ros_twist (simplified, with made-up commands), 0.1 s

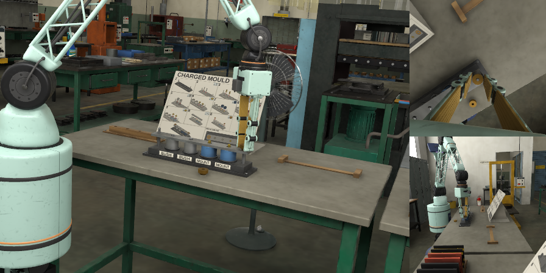R 424 -554 105, 0 0 -100, -66 -76 0, 39. Base. Camera -1044 -1097 481, 88 42 -23, 44 -89 8

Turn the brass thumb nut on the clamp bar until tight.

twist: {linear: {x: 0.000, y: 0.000, z: 0.004}, angular: {x: 0.00, y: 0.00, z: 0.00}}
gripper: {position: 0.045}
cmd_vel: {linear: {x: 0.000, y: 0.000}, angular: {z: 0.00}}
